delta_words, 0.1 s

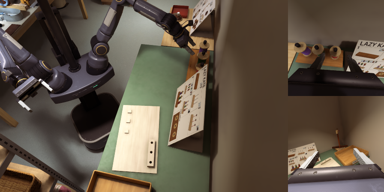R -499 690 504, 78 7 -62, -63 9 -77, 110. L 241 801 921, 66 74 -14, -21 0 -98, 70. Camera 1089, -5 81 59, 100 6 0

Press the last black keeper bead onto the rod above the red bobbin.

done
